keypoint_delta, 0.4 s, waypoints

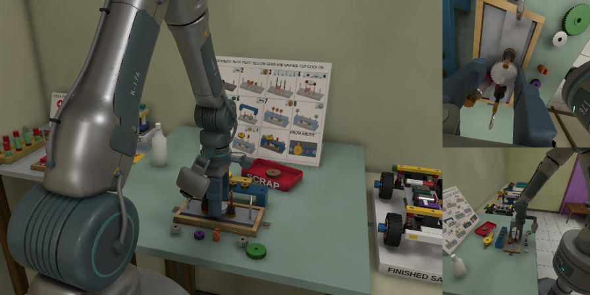R -14 534 827, -1 100 -2, -29 -2 -96, 54. Base. Camera 579, 0 40 91, 100 0 0

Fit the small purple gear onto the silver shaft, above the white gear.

R500481499501500504499500495 B500500500
